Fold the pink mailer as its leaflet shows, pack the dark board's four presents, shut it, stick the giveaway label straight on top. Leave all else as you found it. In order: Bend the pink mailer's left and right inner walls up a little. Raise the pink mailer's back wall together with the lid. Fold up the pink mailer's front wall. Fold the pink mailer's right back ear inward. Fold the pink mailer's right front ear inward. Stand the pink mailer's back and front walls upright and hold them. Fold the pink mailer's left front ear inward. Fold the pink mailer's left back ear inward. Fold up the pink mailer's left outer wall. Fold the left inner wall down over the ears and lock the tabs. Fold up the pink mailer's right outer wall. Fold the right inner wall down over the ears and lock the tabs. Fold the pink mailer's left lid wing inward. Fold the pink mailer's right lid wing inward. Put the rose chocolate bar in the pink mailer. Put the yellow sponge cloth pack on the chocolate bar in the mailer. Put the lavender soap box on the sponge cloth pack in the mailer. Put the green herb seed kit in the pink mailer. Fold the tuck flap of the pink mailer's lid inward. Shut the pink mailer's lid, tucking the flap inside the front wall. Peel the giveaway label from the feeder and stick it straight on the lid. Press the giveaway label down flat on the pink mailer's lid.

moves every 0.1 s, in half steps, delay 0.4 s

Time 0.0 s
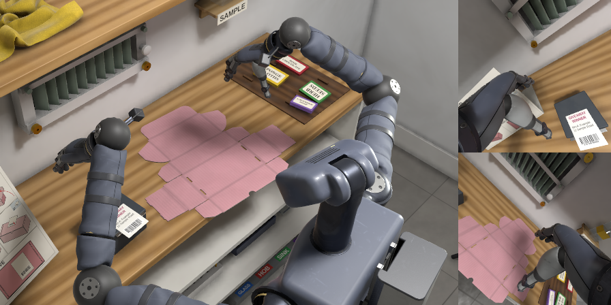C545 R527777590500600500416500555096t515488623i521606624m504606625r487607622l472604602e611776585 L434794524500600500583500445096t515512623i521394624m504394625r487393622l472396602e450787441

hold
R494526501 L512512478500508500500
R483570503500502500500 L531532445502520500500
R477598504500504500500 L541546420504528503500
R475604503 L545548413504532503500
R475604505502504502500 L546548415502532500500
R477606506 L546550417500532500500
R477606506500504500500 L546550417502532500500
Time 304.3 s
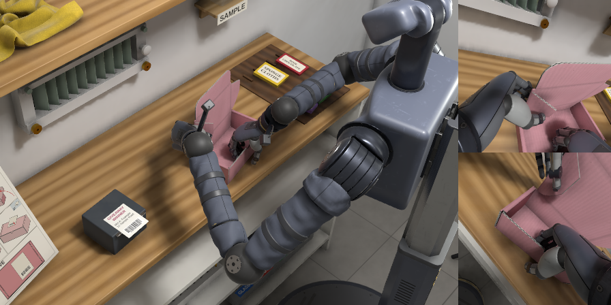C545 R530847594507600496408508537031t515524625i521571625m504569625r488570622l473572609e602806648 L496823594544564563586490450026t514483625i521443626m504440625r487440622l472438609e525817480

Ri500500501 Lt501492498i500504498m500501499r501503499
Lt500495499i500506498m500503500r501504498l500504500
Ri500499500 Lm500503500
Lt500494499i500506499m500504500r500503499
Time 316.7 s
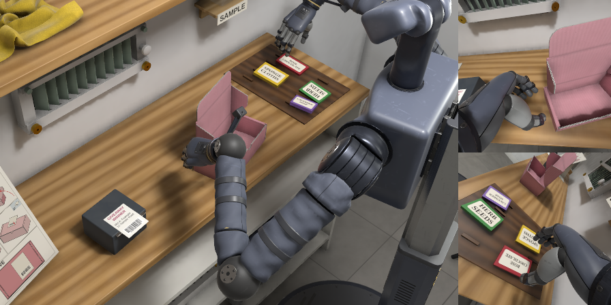C545 R571828705489599508436499423076t515501624i521592626m504593625r488593622l472594607e645782668 L503823569521588542592497460047t515484624i521422625m504422625r487422622l473420609e521806462

L502500500
R500500498 L504500499
hold
hold
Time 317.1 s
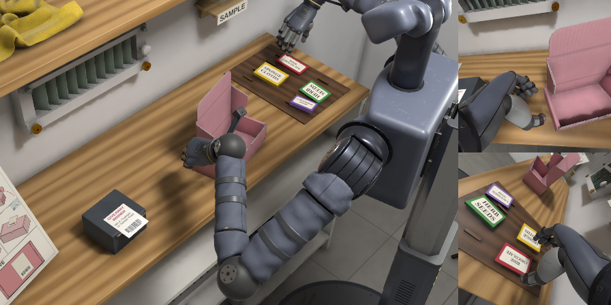C545 R571828705488599509437500423076t515501624i521592626m504593625r488593622l472594607e645782668 L503823569521588542592497460047t515484624i521422625m504422625r487422622l473420609e521806462

hold
R502530500502500500500
R504560501
R504574501e493520493
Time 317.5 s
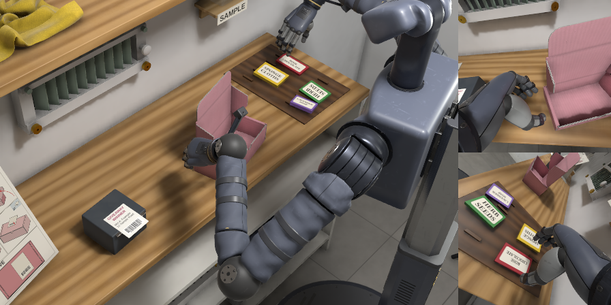C545 R572828705488599509437500423076t515501624i521592626m504593625r488593622l472594607e645782668 L504823569521588542592497460047t515484624i521422625m504422625r487422622l473420609e521806462

R504568503e489518494
R502554502e489516494 L500500500
R502538500
R502518500
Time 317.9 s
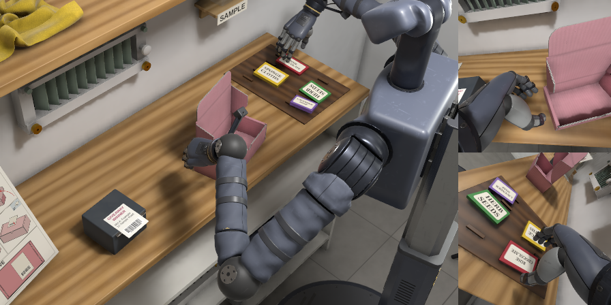C545 R572836705488599510437500423076t515501624i521592626m504593625r488593622l472594607e645784667 L504823569521588542592497460047t515484624i521422625m504422625r487422622l473420609e521806462

hold
hold
R500502500i501500500
Rt500505500i501497500m500496500r500496500l500491502
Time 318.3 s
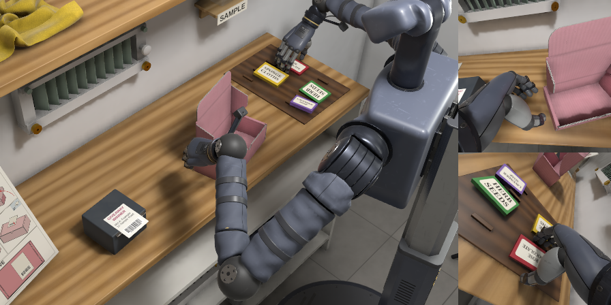C545 R572847706488599510437500423076t515501624i521592626m504593625r488593622l472594607e643788666 L504823569521588542592497460047t515484624i521422625m504422625r487422622l473420609e521806462

Rt500513500i500489500m500488500r500489500l500482502
Rt500513500i500488500m500488500r500488500
Rt500512500i500488500m500488500r500488500l500488500
Rt500510500i500488500m500488500r500488500l500488500
Rt500498500i500488500m500500499l500495500
Ri500488500m500502499r500502500l500495500
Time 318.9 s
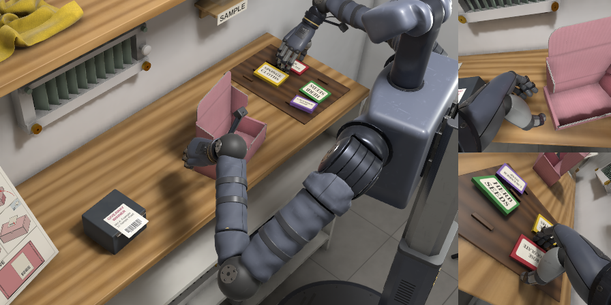C545 R572847706488599509437500423069t515506624i521591625m504588625r488588622l472585609e643788666 L504823569521588542592497460047t515484624i521422625m504422625r487422622l473420609e521806462

Ri500488500l500497500
Rt499503500i500499500m500499500r500498499l500506500
Rt500508500i500498499m500496500r500498499
Rt501513499i500496499m500495500
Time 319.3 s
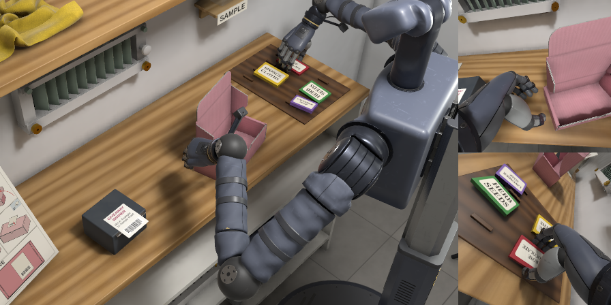C545 R572847705488599509437499423052t516512625i521580626m504578626r487577622l472569609e643788666 L504823569521588542592497460047t515484624i521422625m504422625r487422622l473420609e521806462

R502504502502498498500t501513499i500493499r500499500
R502496500i500491499m500495500l500499500
R501462496500500498500i500490499m500494499
R498422487r500498500
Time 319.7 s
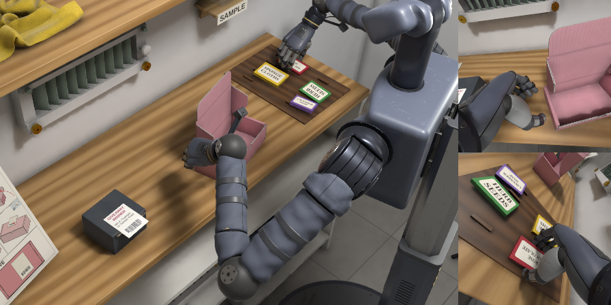C545 R572847705488599509437499423053t515511624i520579626m504579625r487577622l472573609e643788666 L504823569521588542592497460047t515484624i521422625m504422625r487422622l473420609e521806462

R495410471498500500500t500512499m500495499
R492422454498498500500
R488448435496496497500
R484470422496496497500
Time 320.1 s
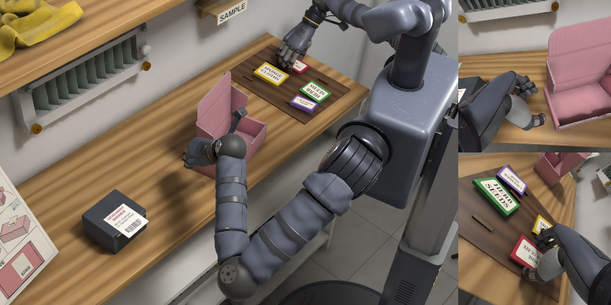C545 R572842705489599510437500422050t516513625i521578626m504578626r487576622l472574609e646785667 L504823569521588542592497460047t515484624i521422625m504422625r487422622l473420609e521806462

R481486405496494497500
R481492393496494497500e525490497
R480494386496494497500e517496497
R477496386494494499500e507502497
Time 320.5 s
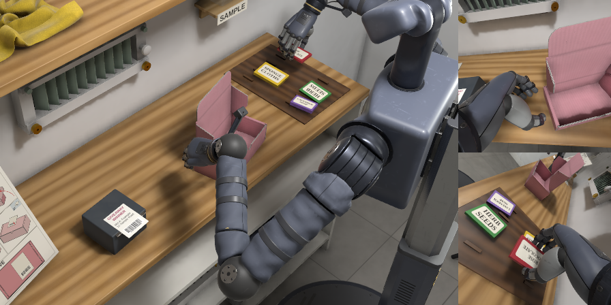C545 R571828696489599509438500421050t516512625i521578626m504578626r487576622l472574609e651781667 L504823569521588542592497460047t515484624i521422625m504422625r487422622l473420609e521806462

R472498387494494499500
R470498389496494499500
R468498388496496497500
R468496388496496497500
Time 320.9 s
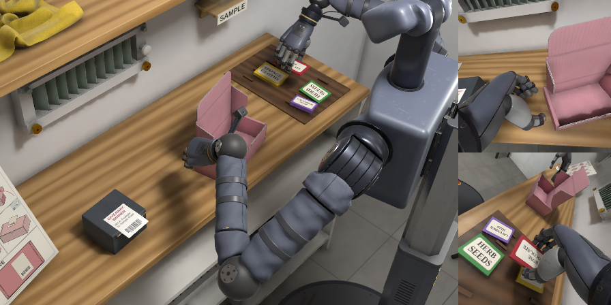C545 R567826674492599506441500419050t516512625i521578626m504578626r487576622l472574609e656780667 L504823569521588542592497460047t515484624i521422625m504422625r487422622l473420609e521806462

R468498388496496499500
R468498388496496499500
R461500391496496497500
R455502394496496497500
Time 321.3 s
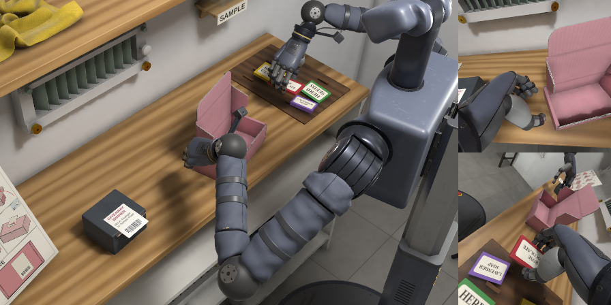C545 R561825650493600503445499417050t516512625i521578626m504578626r487576622l472574609e652784666 L504823569521588542592497460047t515484624i521422625m504422625r487422622l473420609e521806462

R446506398496496499500 L500500500500500498500
R434506404498496500500
R422502416502496500500
R412498429504496501500
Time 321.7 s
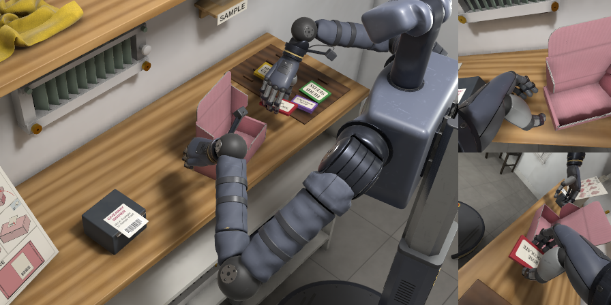C545 R553825626495600501447498415050t516512625i521578626m504578626r487576622l472574609e641793664 L504823569521588542592497460047t515484624i521422625m504422625r487422622l473420609e521806462

R403496441506496503500
R403494453507496503500
R438494474
R479496492502500502500
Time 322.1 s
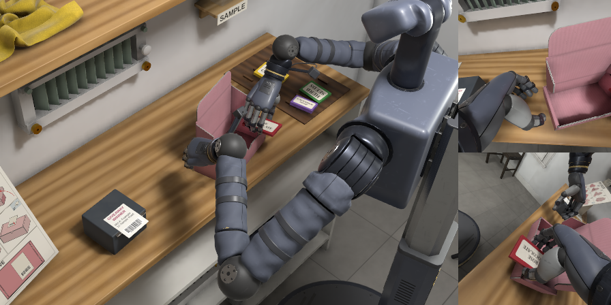C545 R539826606496600500450498414050t516512625i521578626m504578626r487576622l472574609e620802657 L504823569522588542592496460047t515484624i521422625m504422625r487422622l473420609e521806462

hold
hold
R502500502500500502500
R498500500
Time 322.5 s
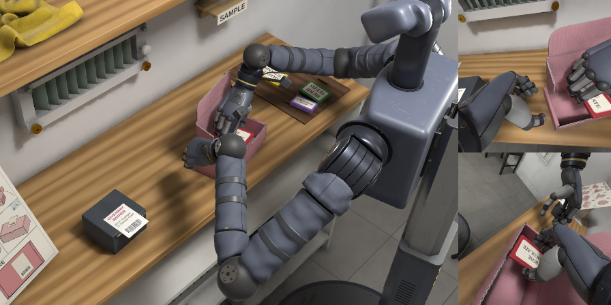C545 R521825596495600504452501412050t516512625i521578626m504578626r487576622l472574609e599803649 L503823569522588542592496460047t515484624i521422625m504422625r487422622l473420609e521806462

R492512500499498504500
R483532505499492508500
R482552507499490508500
R489560504
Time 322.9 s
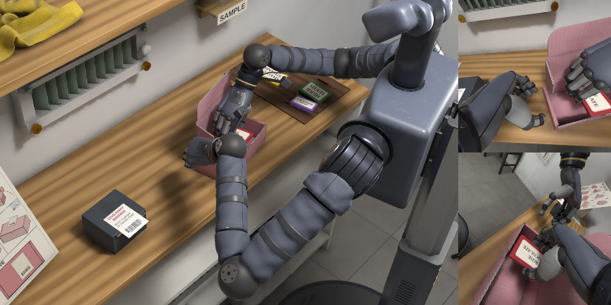C545 R521825596494600504452501412050t516512625i521578626m504578626r487576622l472574609e600803649 L504823569522588542592496460047t515484624i521422625m504422625r487422622l473420609e521806462

R496564501
R498566500
R500558500
R502542500
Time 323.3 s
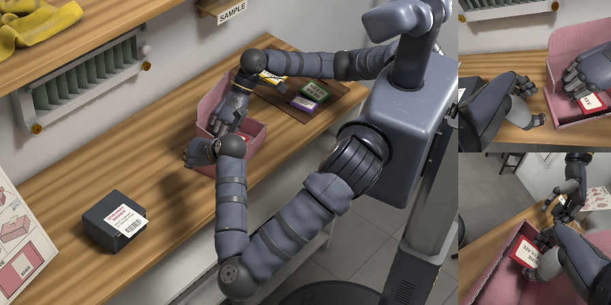C545 R518831597490599503456498410050t516512625i521578626m504578626r487576622l472574609e601805648 L504823569522588542592496460047t515484624i521422625m504422625r487422622l473420609e521806462

R500524500
hold
hold
hold
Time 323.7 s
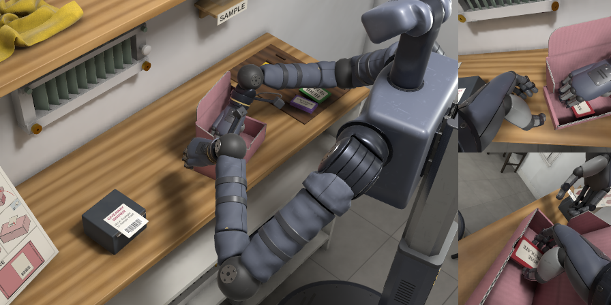C545 R517846597489599503456498410050t516512625i521578626m504578626r487576622l472574609e604810645 L504823569522588542592496460047t515484624i521422625m504422625r487422622l473420609e521806462

Rt501510499i500495499m500497499r500499500
Rt500503500i500498500m500499500
Rt500499500i500501500m500501500r500501500l500501500
Rt500498500i500502500m500502500r500503500l500503500
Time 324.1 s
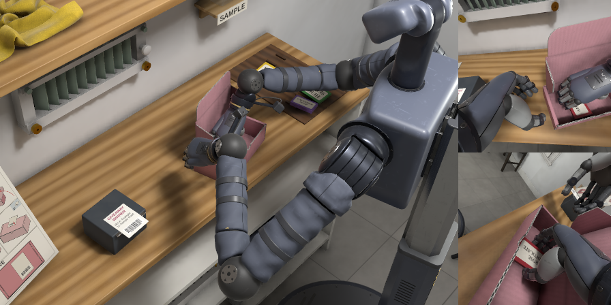C545 R517847597489599503456498410050t515512625i521577626m504577626r487576622l472574609e604810644 L504823569522588542592496460047t515484624i521422625m504422625r487422622l473420609e521806462

R502506500t500497500i500504500m500504500r500504500l500504500
Rt500496500i500505500m500504500r500505500l500505500
Rt500488500i500514500m500512500r500514500l500514499
Rt501478499i500524499m500519500r500521500l500520496
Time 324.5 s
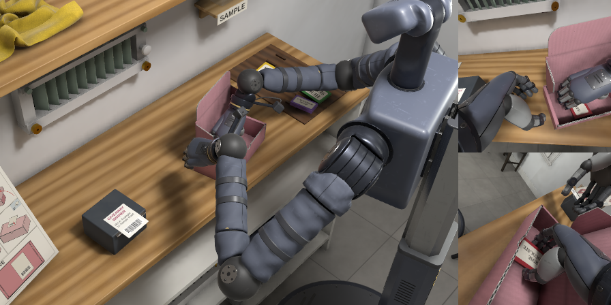C545 R517847597489599503456498410053t515511624i521578626m504579626r487576622l472574609e604810644 L504823569522588542592496460047t515484624i521422625m504422625r487422622l473420609e521806462

Rt501477498i500518499
Rt502482496i500506499
R502494502l500503499
R500452500t500502500l500505498
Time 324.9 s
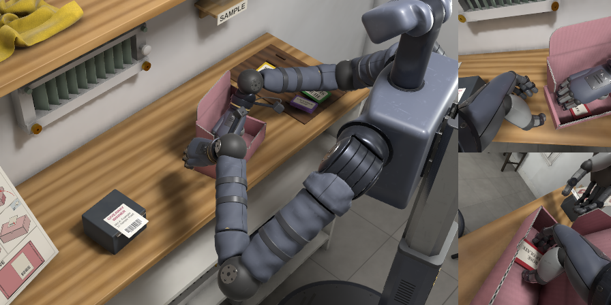C545 R517848597489599503456498410068t514505625i521589626m504588626r487587622l472586609e604810644 L504823569522588542592496460047t515484624i521422625m504422625r487422622l473420609e521806462

R502410500t499507502i500499500
R513404506l500501500
R526426511
R547448521501504496500t500504501
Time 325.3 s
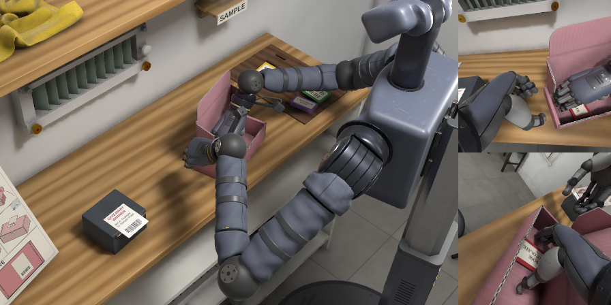C545 R518847597489599503456498410096t516484621i521600625m504600626r487600622l472599605e604810645 L504823569522588542592496460047t515484624i521422625m504422625r487422622l473420609e521806462

R567464531499506494500
R583476548499506494500
R590486562499504494500
R588492575
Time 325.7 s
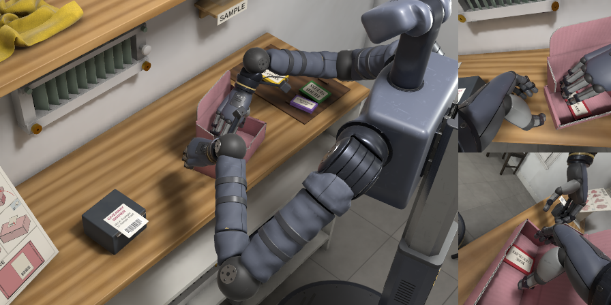C545 R521829599489599503456498410094t515490623i521600625m504600626r487600622l472600604e603804649 L504823569522588542592496460047t515484624i521422625m504422625r487422622l473420609e521806462

R580494586500502498500
R566498596500502500500
R554500604500502500500
R543502610502504500500
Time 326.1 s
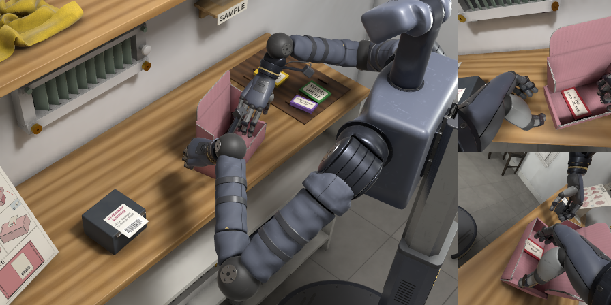C545 R539824610493600503452499412092t515493624i521600625m504600626r487600622l472600604e618801658 L504823569522588542592496460047t515484624i521422625m504422625r487422622l473420609e521806462

R534504612502504502500
R532506614502504502500
R530504613502504502500
R523504614502504502500
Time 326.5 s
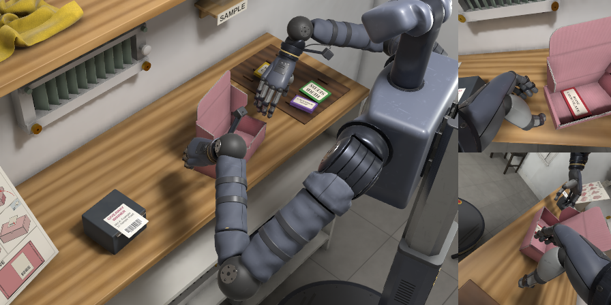C545 R553823631492600503451499413092t515493624i521600625m504600626r487600622l472600604e639792664 L504823569522588542592496460047t515484624i521422625m504422625r487422622l473420609e521806462

R515506615504506503500
R499510614503508505500
R483514613503508505500
R467516610503508505500
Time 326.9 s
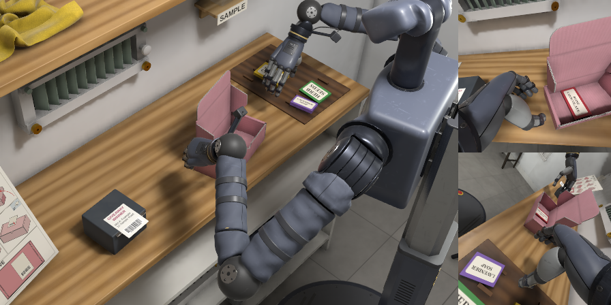C545 R559824655490599504448499415092t515493624i521600625m504600626r487600622l472600604e650784666 L504823569522588542592496460047t515484624i521422625m504422625r487422622l473420609e521806462

R459516600503508505500
R470510562
R488504520504502501500
hold
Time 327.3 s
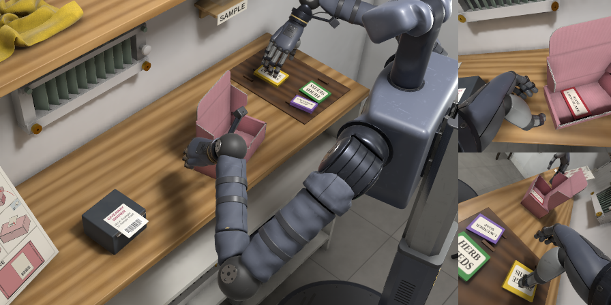C545 R558827679487599506444498417092t515493624i521600625m504600626r487600622l472600604e648784667 L504823569522588542592496460047t515484624i521422625m504422625r487422622l473420609e521806462

hold
hold
hold
R498500502
